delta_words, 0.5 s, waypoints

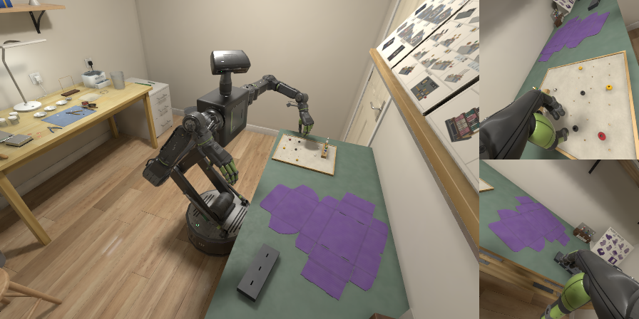R -32 584 682, 0 100 0, 89 0 -45, 96, tips 15 -12 123, 21 106 124, 4 106 125, -13 107 122, -28 104 102. L 453 751 1319, 0 100 0, -34 0 94, 23, tips 15 -28 124, 24 -66 125, 6 -66 126, -10 -40 66, -21 -39 60. Base. Camera 835, 4 60 80, 100 -6 0

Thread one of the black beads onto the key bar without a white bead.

R right 0 L left 3 down 54 away 2 tipaway 0 open 1t500500500i500500500l500500500 B500500500
